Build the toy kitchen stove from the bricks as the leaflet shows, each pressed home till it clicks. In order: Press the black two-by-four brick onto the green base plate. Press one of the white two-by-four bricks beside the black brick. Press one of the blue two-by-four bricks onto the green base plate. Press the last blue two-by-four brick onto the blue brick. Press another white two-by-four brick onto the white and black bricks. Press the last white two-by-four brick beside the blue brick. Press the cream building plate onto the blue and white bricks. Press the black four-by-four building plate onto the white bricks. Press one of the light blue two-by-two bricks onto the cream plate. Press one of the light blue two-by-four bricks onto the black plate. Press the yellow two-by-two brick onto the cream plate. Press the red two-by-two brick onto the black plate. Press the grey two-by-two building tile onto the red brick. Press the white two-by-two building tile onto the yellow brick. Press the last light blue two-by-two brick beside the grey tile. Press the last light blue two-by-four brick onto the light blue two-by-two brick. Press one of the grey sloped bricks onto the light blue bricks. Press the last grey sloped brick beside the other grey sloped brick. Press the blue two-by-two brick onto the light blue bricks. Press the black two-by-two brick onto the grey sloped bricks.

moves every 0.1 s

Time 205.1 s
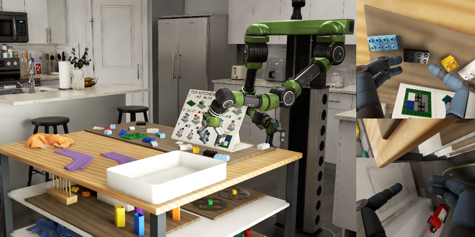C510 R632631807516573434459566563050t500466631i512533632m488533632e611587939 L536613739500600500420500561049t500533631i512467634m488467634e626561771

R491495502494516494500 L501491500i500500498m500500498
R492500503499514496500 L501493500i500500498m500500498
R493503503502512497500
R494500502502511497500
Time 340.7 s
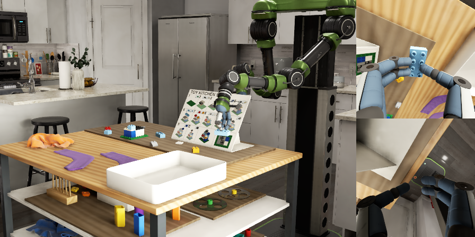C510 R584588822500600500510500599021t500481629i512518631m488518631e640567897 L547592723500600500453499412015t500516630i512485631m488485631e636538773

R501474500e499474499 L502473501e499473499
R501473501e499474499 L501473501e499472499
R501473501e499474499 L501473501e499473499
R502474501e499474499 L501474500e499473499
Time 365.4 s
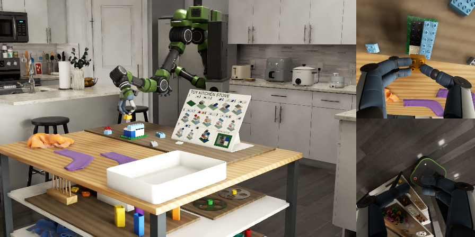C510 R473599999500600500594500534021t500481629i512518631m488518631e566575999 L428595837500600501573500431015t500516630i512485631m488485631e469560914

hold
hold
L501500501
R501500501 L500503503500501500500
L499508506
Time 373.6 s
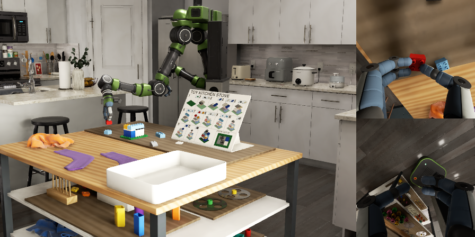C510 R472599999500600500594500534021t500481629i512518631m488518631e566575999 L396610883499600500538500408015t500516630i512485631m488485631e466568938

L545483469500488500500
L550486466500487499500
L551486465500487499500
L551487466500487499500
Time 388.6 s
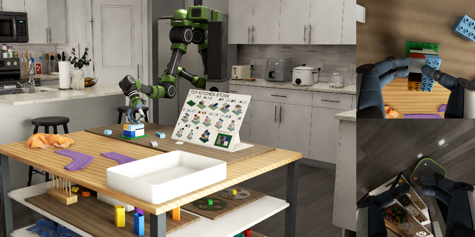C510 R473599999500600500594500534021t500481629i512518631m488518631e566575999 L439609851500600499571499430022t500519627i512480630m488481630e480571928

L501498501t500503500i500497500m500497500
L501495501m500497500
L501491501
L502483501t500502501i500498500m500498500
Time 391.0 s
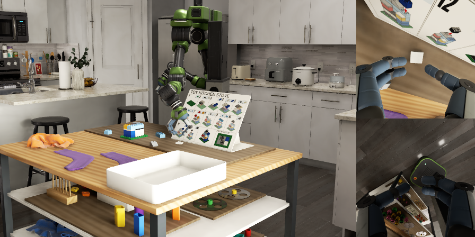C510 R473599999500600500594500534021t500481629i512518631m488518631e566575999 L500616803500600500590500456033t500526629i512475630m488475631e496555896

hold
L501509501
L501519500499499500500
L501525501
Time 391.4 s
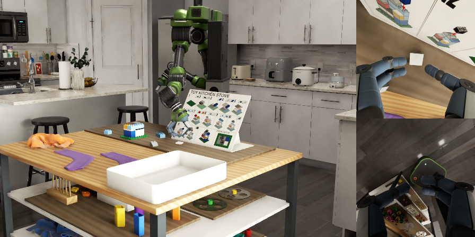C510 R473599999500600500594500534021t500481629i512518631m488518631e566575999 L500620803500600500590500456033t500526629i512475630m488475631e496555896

L501523500
L501518501
L501513501
L500507501
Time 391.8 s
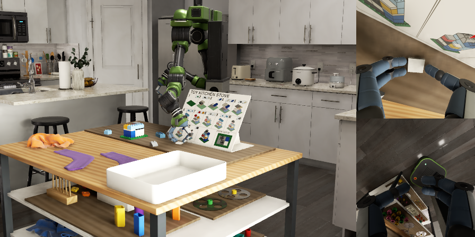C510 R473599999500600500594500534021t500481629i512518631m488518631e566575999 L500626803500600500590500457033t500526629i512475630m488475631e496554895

L500503501
hold
hold
Lt500496500i500504500m500504500
Lt500495500i500505500m500505500
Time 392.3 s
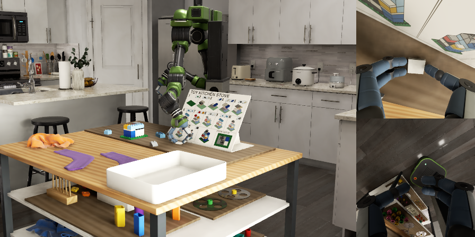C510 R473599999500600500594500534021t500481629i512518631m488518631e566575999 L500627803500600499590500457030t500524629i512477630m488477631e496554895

Lm500505500
Lt500495500i500505500m500505500
Lt500499499i500501499m500501499
Lt500497498i500502498m500502498
Lt500498498
Lt500496498i500503499m500503499
Lt500497499
hold
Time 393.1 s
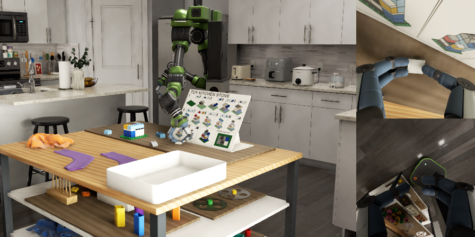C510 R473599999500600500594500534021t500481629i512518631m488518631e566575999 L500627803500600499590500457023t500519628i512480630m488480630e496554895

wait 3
L501499501
hold
hold
L501499501
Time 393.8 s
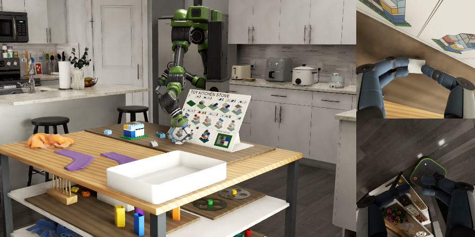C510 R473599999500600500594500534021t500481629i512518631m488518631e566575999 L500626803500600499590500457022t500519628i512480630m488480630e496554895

L501498501t500498500m500503499
Li500503499
L501498500t500497499m500503499
L501498500i500503499
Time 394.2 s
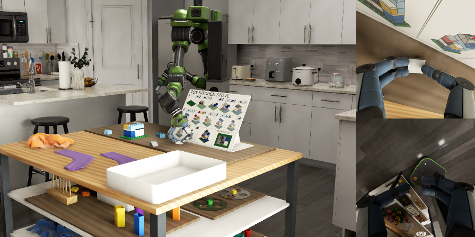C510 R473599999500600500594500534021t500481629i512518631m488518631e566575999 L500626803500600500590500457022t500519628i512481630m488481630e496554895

L500497500t500496498m500503499
L500496501
L500495501
L500492501
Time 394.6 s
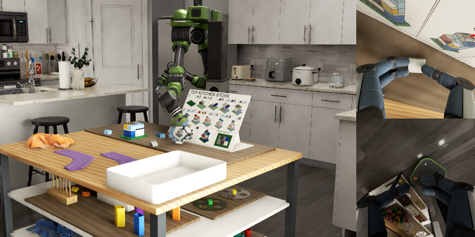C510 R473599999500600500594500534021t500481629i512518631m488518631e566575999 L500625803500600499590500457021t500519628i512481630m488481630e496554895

L501486501
L499478502
L492469504501501499500
L481464508501502499500
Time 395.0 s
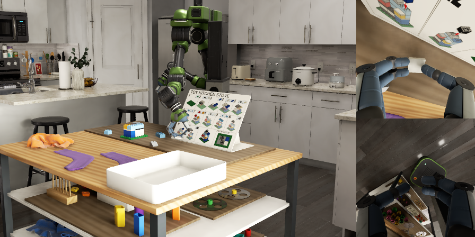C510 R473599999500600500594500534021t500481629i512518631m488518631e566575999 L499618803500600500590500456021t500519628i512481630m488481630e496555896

L465465513502504498500
L452471519502505498500
L444478524501506499500
L442482528500507500500
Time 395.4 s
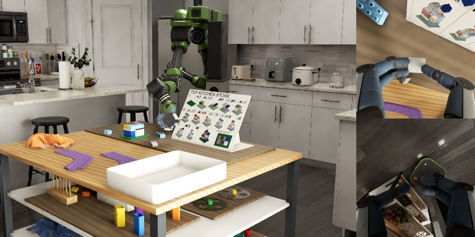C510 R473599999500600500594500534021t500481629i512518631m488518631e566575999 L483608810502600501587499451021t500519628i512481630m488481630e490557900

L442483530500507501500
L443483532500508502500
L444484532500508502500
L444485532500508502500
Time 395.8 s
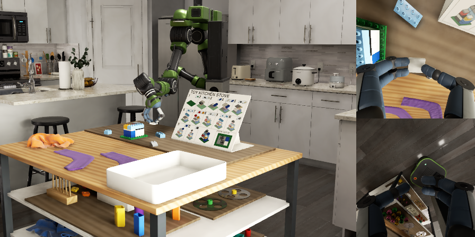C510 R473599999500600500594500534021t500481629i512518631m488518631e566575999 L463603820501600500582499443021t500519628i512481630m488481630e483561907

L443487531500508501500
L442489531500507501500
L442494531500507500500
L443498531500507500500
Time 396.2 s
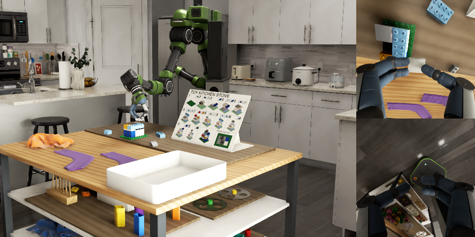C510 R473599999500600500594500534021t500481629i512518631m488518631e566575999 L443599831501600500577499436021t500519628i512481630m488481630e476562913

L451504528500507500500
L460507524501506501500
L474507516
L485505510500502501500
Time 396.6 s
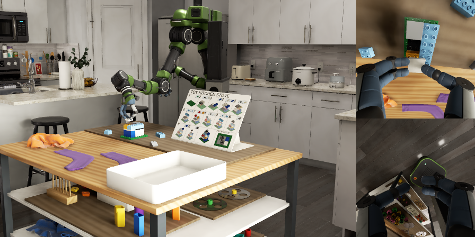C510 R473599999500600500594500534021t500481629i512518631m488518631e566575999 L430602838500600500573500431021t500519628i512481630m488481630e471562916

L494502505
hold
hold
hold
L500505501
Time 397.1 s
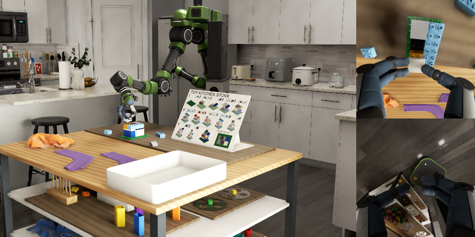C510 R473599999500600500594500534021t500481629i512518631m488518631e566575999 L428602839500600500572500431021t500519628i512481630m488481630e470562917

L500511501500501500500
L500514501
L501513500
L501509500
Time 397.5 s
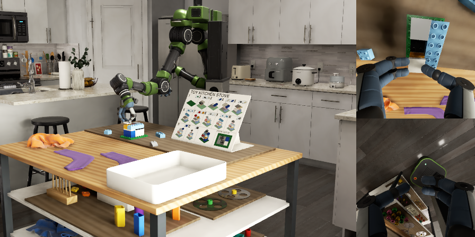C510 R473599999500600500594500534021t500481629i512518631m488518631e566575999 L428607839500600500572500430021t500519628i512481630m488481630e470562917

L501506501
hold
hold
hold
L502504501
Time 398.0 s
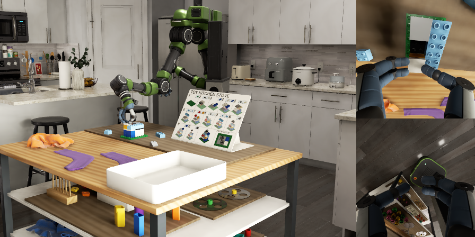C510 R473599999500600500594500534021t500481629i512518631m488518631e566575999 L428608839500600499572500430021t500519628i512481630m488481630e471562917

L502508502
L502511502
L502513503i500502500m500502500
L502512503501500500500
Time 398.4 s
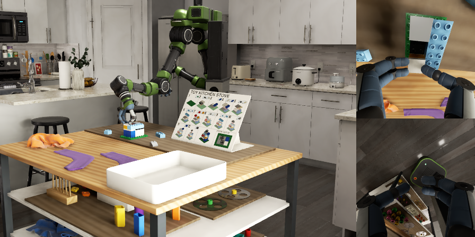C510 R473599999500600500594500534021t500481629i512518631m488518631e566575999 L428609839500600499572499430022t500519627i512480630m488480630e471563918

Lt500498501i500503500
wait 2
L502507502t500499501i500502500m500502500
L502503502t500500499i500501500m500501500
L501501501t500502500i500498500m500498500
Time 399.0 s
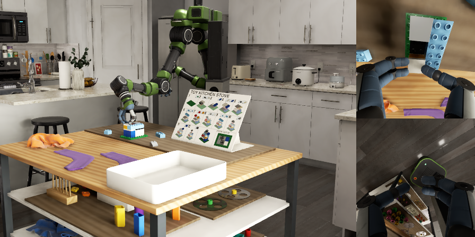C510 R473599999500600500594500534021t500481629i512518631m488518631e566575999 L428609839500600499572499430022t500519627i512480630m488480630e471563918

L501499501t500503500i500497500m500497500
L501495501i500496500m500496500
L501491501
L501483501t500502501m500498500
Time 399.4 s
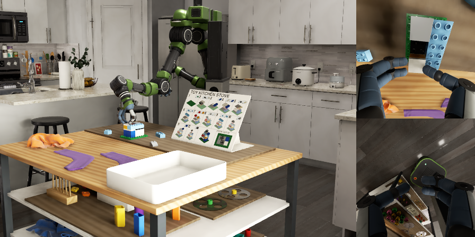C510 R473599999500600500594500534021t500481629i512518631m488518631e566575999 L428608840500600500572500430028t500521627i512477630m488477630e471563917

L500476502t500499503i500503501m500503501
L489473510500499500500i500504501m500504501
L476476520500497500500t500498502
L462491530500496500500t500500501i500501500m500501500
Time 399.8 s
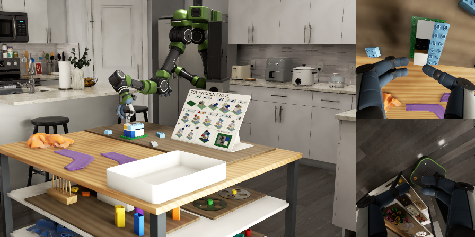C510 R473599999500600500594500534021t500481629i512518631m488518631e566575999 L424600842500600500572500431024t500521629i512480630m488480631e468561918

L453506537500495500500t500497499i500502499m500502499
L448519540500495500500t500499500i500501500m500501500
L449524539500495500500t500497498i500502499m500502499
L455523534500495500500t500500501i500501501m500501501
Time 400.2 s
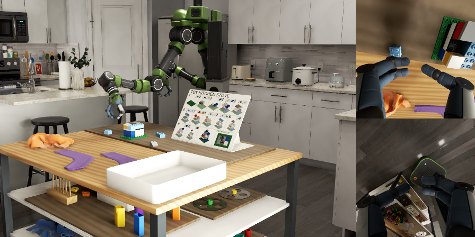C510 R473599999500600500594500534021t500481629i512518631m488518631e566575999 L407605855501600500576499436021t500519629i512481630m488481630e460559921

L464519528500496501500t500498500i500501500m500501500
L476513520501497501500t500497499i500502499m500502499
L486508512t500501500i500501500m500501500
L494503506
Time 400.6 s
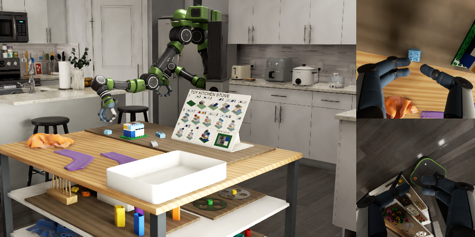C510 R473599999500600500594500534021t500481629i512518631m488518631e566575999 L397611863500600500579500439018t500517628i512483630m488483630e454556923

Lt500502501m500499501
hold
hold
L501509501499499500500
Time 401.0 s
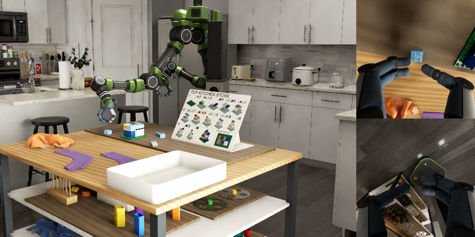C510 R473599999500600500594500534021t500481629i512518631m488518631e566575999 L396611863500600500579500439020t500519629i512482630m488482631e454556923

L501519501
L501525501
L501523500
L501518500
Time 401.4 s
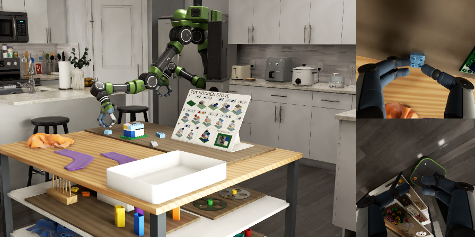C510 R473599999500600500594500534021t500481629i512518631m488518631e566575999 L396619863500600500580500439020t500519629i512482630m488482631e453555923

L501512500
L501507501
L501503501
hold
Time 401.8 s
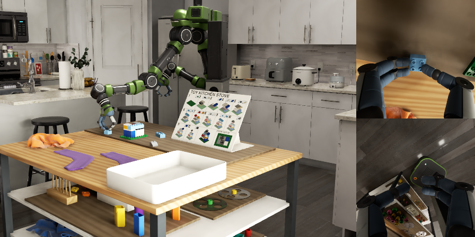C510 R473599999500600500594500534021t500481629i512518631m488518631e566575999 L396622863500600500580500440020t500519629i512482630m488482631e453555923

hold
Lt500496500i500504500m500504500
Lt500495500i500505500m500505500
Lm500505500
Lt500500501i500500501m500505500
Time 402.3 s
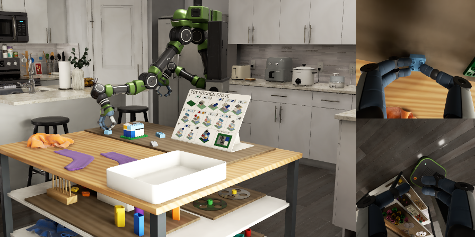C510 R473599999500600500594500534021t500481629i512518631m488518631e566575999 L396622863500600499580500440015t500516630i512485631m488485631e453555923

Lt500498499i500502499m500502499
Lt500494497i500504498m500504498
Lt500491494i500506496m500506496
hold
Lt500490494i500507497m500507496
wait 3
L502496501t500492496i500506498m500506497
